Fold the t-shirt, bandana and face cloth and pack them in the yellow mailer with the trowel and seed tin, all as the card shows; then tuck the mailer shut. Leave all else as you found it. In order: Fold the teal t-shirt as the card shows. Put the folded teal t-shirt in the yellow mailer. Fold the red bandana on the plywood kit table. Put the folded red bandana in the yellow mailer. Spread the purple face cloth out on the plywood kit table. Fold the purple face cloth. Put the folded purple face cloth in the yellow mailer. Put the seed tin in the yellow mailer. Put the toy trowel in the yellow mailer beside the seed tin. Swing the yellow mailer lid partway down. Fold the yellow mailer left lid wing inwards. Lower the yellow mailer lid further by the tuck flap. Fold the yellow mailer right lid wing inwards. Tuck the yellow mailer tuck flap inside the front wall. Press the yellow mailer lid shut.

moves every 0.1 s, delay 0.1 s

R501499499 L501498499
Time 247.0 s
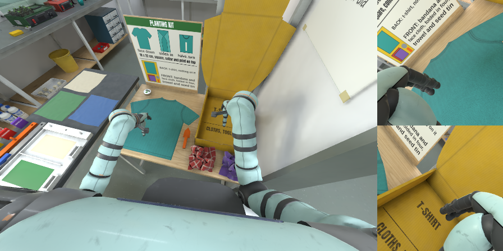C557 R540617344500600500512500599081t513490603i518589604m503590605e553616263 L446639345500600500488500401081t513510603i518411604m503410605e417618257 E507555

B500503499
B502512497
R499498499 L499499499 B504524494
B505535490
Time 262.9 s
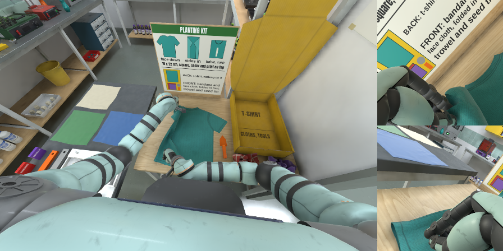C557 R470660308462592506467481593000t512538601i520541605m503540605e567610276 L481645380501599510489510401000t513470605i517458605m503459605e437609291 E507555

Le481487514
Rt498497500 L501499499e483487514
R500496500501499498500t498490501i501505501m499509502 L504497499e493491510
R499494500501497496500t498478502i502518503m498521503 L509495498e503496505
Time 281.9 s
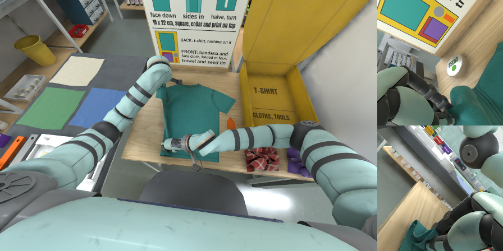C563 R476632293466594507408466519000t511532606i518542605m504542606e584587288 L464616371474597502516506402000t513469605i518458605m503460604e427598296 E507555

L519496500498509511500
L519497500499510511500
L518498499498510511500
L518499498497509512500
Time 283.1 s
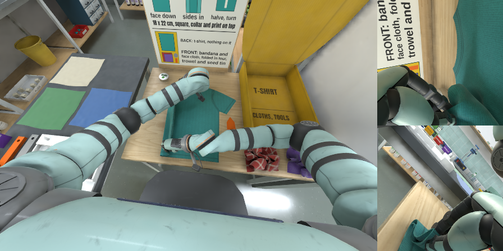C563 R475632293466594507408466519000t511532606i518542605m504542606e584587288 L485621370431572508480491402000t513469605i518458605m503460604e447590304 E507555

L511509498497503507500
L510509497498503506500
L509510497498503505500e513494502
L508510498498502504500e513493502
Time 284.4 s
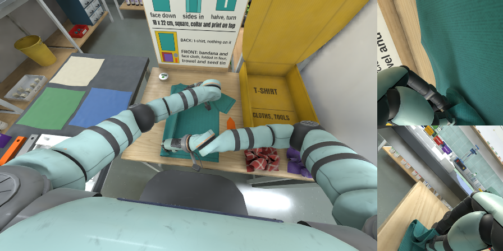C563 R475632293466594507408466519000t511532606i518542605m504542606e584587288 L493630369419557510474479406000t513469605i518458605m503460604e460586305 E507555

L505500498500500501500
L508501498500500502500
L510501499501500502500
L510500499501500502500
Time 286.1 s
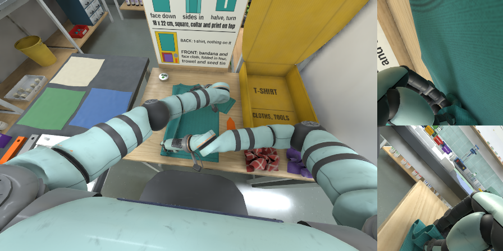C563 R476632293466594507408465519012t513527605i518550607m503553605e585587288 L501632369416553510475478406013t513473604i517448605m503447605e473580303 E507555

R504500498i500506499 L501498498t500507501i500493500
R503500499 Li500498500m500498500e504495502
R503500499 L500498498i500501500
R502500499 Lt500499500
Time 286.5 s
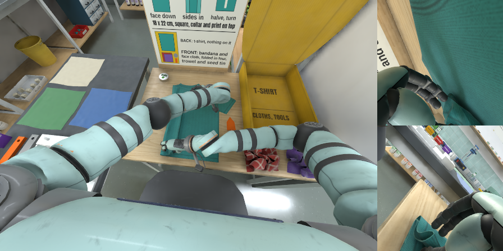C563 R478633293466594507408465519027t513520604i518559606m503559605e586587287 L502632369416553510475478406033t513484605i518438605m504438605e474578304 E507555

R502500498 L500499499500500500500
hold
hold
hold
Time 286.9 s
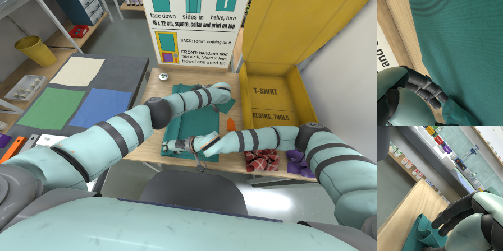C563 R479633293466594507408465519027t513520604i518559606m503559605e587587286 L502633369416553510475478406032t513483605i518438605m504438605e475578303 E507555

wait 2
L498498498e499497503
hold
R499499500 L498497498
hold
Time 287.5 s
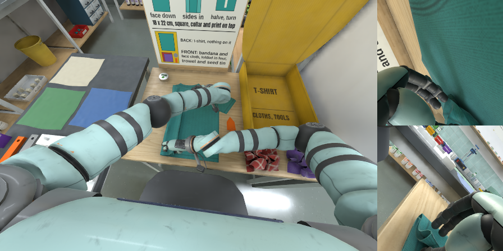C563 R479633293466594507408465519027t513520604i518559606m503559605e587587286 L502632369416553510475478406032t513483605i518438605m504438605e475577304 E507555

hold
hold
R507497498 L505496496
R516495497 L512493494500500499500e512492498
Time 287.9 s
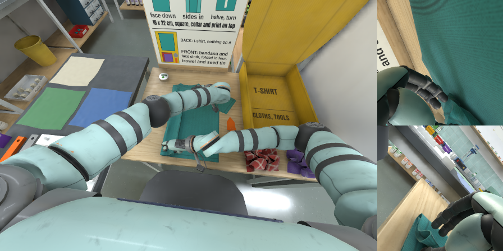C563 R479633293466594507408465519027t513520604i518559606m503559605e587587286 L502632369416553510475478406032t513483605i518438605m504438605e474577305 E507555

R522494496 L514490492500500498500e510489500
R525493496500501499500 L513487491500500496500e503490503
R526490497499505498500 L507485490498501493500e484493512
R526488498499508497500 L499484489496503490500e467498518
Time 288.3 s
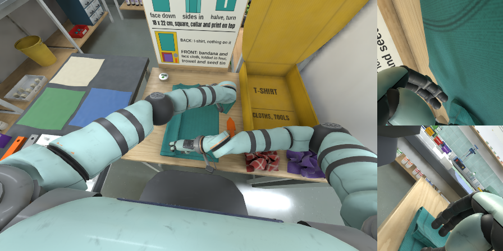C563 R488631292467594507408466520027t513520604i518559606m503559605e596583284 L507629366418556510474479406032t513483605i518438605m504438605e476574305 E507555

R526486499499510496500 L495482488495503487500
R527485500498511495500 L494480487495503486500
R526484502498512495500 L494480486495503486500
R525483504498512495500 L494479486495503486500e468505505
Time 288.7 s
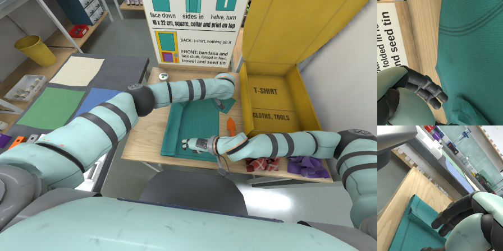C563 R499626291472595509410470532027t513520604i518559606m503559605e606580277 L508623362428569510467478408032t513483605i518438605m504438605e461573312 E507555

R522482505498511496500 L494480487495503487500
R518482506499510496500 L493481487496502488500
R513483507499509496500 L493483488496502489500
R510484507499508497500 L494485489496502490500
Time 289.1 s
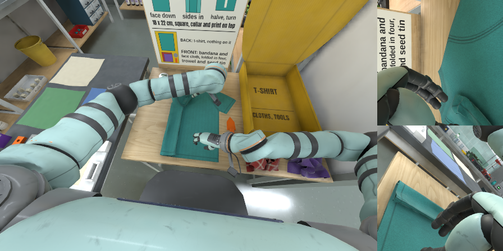C563 R510619294480597510415477548027t513520604i518559606m503559605e613575274 L506615356444583508457480412032t513483605i518438605m504438605e447575314 E507555

R507487506499506497500 L494488490497502492500
R504489504499504498500 L495490492498501494500
R502493502 L497494496
R500497500500501500500 L499497498
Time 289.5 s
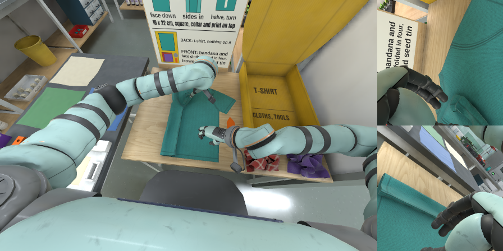C563 R515612297486598510421482558027t513520604i518559606m503559605e614570276 L504610351458590505452482414032t513483605i518438605m504438605e439575314 E507555

R500499499
hold
hold
hold
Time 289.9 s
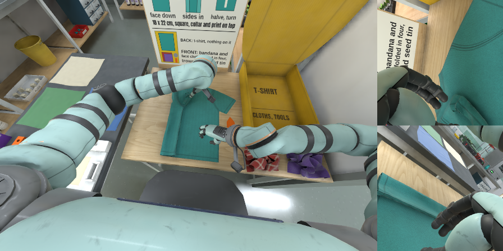C563 R516612297486598511421482559027t513520604i518559606m503559605e614570275 L504609351458590505452482414032t513483605i518438605m504438605e439575314 E507555

L499499499
L500500500
hold
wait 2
R502498502500502499500 L495498501500500497500
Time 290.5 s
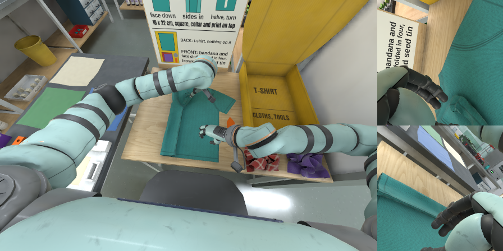C563 R516612297486598510421482559027t513520604i518559606m503559605e614570275 L504610351458590505452482414032t513483605i518438605m504438605e439575314 E507555

R505498505499505499500 L491499504500499495500
R507498507499507499500 L489500506500498494500
R510497508499508499500 L487501507500497492500
R512497510498509499500 L485502508500497490500
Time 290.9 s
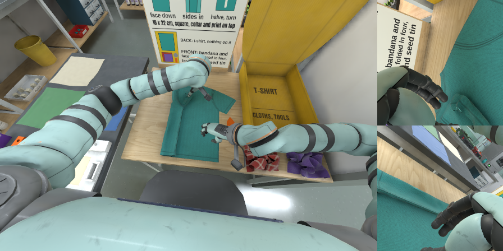C563 R517612299487599510424484563027t513520604i518559606m503559605e615569275 L502610353462592504452484414032t513483605i518438605m504438605e435576313 E507555

R513497511498510498500 L484504509500496490500
R514497513498512498500 L483506510500496489500
R515497514498513498500e504490500 L483508510500496488500
R517496514498513498500e504489500 L484510510501495487500
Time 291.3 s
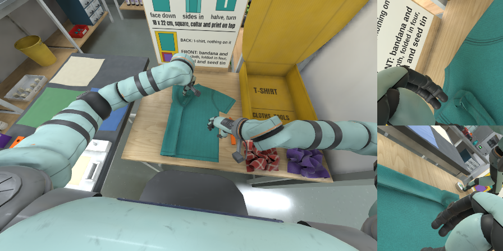C563 R523611304490599509434487574027t513520604i518559606m503559605e617566274 L496612357476597502455491411032t513483605i518438605m504438605e425579310 E507555

R518496515498513498500 L485511510501495486500
R517497515497513498500 L486512509500496486500
R517496515497514498500 L488513508500496486500
R517496515498514498500 L490514507500495488500
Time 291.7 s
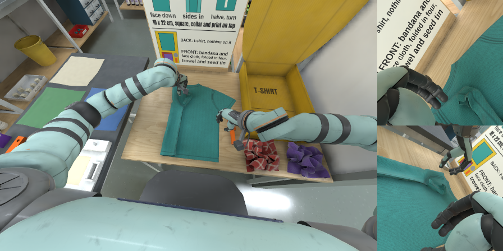C563 R531610311495600506450492586027t513520604i518559606m503559605e619562273 L490617362496600502460500408032t513483605i518438605m504438605e416584304 E507555

R517496515498513498500 L492515506499496489500
R516496513498512499500 L494516506499497491500
R514497512498511499500 L495517505499497492500
R512498510498509498500 L496516503499497493500
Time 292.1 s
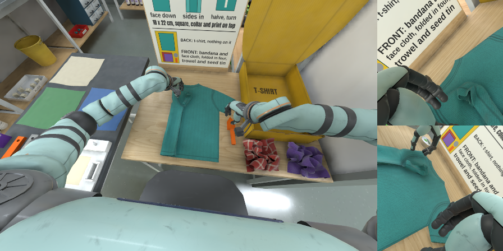C563 R540609318498600503471497596027t513520604i518559606m503559605e620559273 L487626366516599500467506406032t513483605i518438605m504438605e412588299 E507555

R511497509499508498500 L497515502500497494500
R509497507499507499500 L498513502500498495500
R507498505499505499500 L499509501499499496500
R503498503500503499500 L499504500
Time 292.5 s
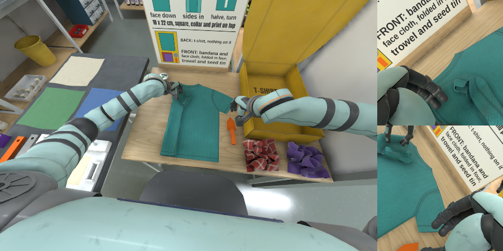C563 R545608323500600500483500599027t513520604i518559606m503559605e620557274 L486633368525597500471507405032t513483605i518438605m504438605e412592296 E507555

L499500499500499500500
R500499499
hold
hold
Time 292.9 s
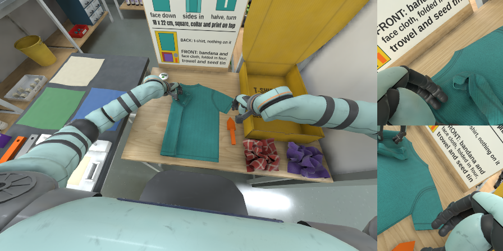C563 R546608324501600500486500599027t513520604i518559606m503559605e619557274 L485634368527596500472507404032t513483605i518438605m504438605e412593295 E507555

hold
hold
L501498499
hold
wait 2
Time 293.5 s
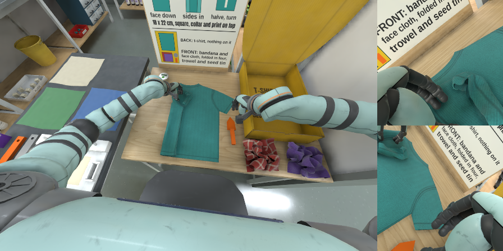C563 R546608324501600500486500599027t513520604i518559606m503559605e619557274 L486634368526596500472507404032t513483605i518438605m504438605e412593295 E507555

L502499499
L504499499
L506498498
L508498497
L509498497
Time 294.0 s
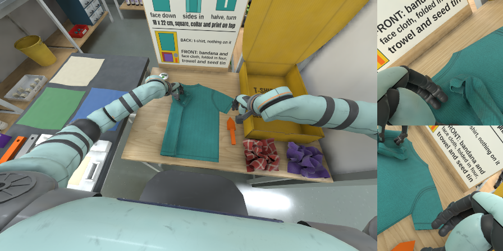C563 R546608324501600500486500599027t513520604i518559606m503559605e619557274 L487634368526596500473507404032t513483605i518438605m504438605e413593296 E507555

L510498497
L511499497
L511499497
L512498496
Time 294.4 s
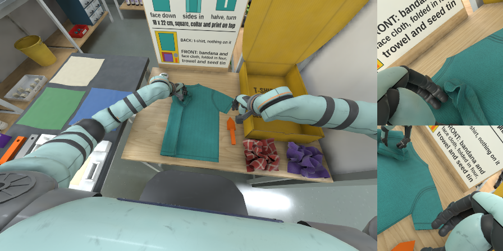C563 R546608324501600500486500599027t513520604i518559606m503559605e619557274 L492634367526596500473507404032t513483605i518438605m504438605e417594296 E507555

L514497496
L514497496
L515497496
L515497496
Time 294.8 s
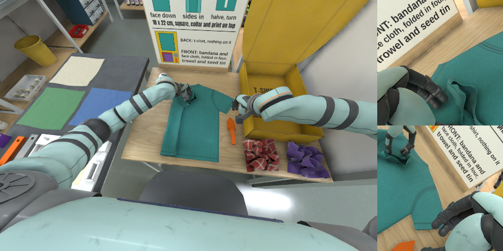C563 R546608324501600500486500599027t513520604i518559606m503559605e619557274 L498634365526596500472507404032t513483605i518438605m504438605e421595297 E507555

L515497495
L516498495e512499504
L518498495
L518498495
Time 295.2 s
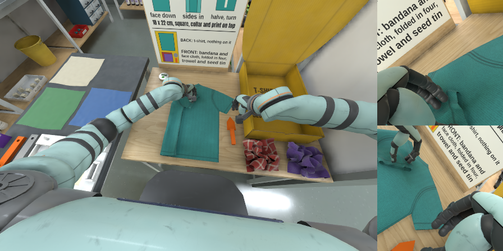C563 R546608324501600500486500599027t513520604i518559606m503559605e619557274 L504634364526596499472507404032t513483605i518438605m504438605e426596298 E507555

L517499495
L513498496501501500500
L509497496501502501500
L506496495500504502500
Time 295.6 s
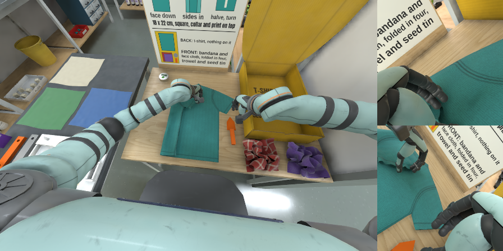C563 R546608324501600500486500599027t513520604i518559606m503559605e619557274 L512634362526597500472507404032t513483605i518438605m504438605e432596299 E507555

L505494495500505502500
L504492496501504502500
L503491496501504502500
L503491495501504502500
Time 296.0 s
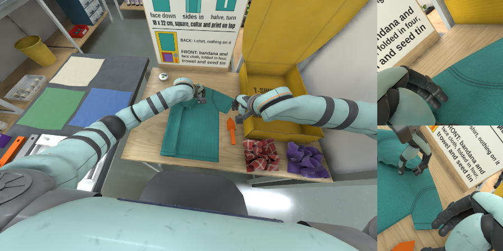C563 R546608324501600500486500599027t513520604i518559606m503559605e619557274 L515632361523597499466507406032t513483605i518438605m504438605e433595300 E507555

L502490495500504502500
L501490496500504502500
R499498499 L500490497501503501500
L500491496500503501500
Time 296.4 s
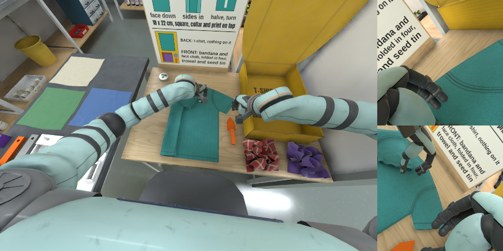C563 R546608324501600500486500599027t513520604i518559606m503559605e619557274 L516628359520598498460507409032t513483605i518438605m504438605e433593302 E507555

L500491496500503501500
L500492497501502501500
L499493498500502501500
hold
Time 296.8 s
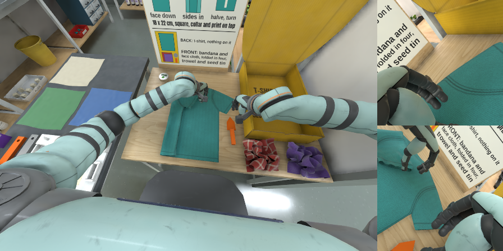C563 R546608324501600500486500599027t513520604i518559606m503559605e619557274 L516625358518598499456507410032t513483605i518438605m504438605e432592303 E507555

L500498499500500500500
hold
hold
R500499502500498500500t500498500i500502500m500502500 L500496494500502500500t500499500
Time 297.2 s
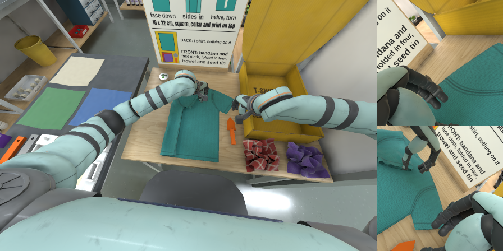C563 R546608324501600500486500599027t513520604i518559606m503559605e619557274 L516624358517598498455506411032t513483605i518438605m504438605e432592303 E507555

R501499505500497500500 L500493489501505501500i500501500m500501500
R501498507500496500500 L501491486501506502500
R501498509500495500500 L501491485501507502500
R502499511500494500500 L502490482501509502500
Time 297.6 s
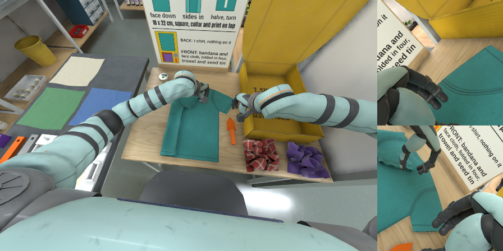C563 R547608326501600500483501599030t513518604i518561606m503560605e620557274 L517623355516599498451506413031t513482605i518439605m504439605e431591303 E507555

R502499511501493500500 L502490480501509502500
R502499513501492501500 L502490478501510502500
R502499514500492501500 L502491476501512503500
R503500514500492500500 L503491474502513503500
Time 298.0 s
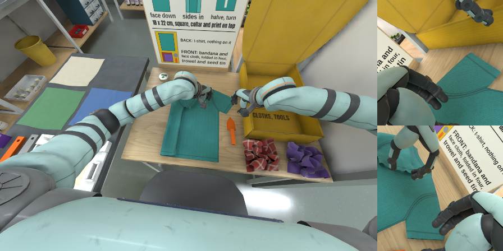C563 R548609332500600500471500596030t512518604i518561606m503561605e620556274 L518619345512599498438506422030t513482605i518439605m504439605e429590304 E507555

R503500515501491500500 L504491472502513503500
R503500516501490500500 L504492471501513504500
R503501516500490500500 L503494470501514504500
R503502515500490500500 L503495470502515503500
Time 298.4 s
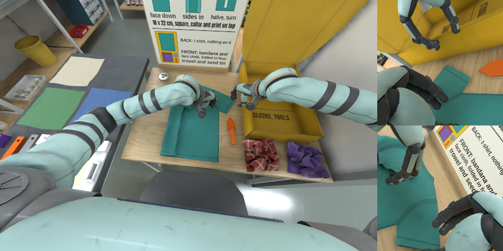C563 R550609339500600500458500591030t512518604i518561606m503561605e619556275 L520615333506600499423504436030t513482605i518439605m504439605e428589304 E507555

R503502515501490500500 L503496470502515503500
R503502515501490500500 L503498469501515502500
R502504515500491500500 L503500468500515501500
R502506514500492500500 L503503469499514500500
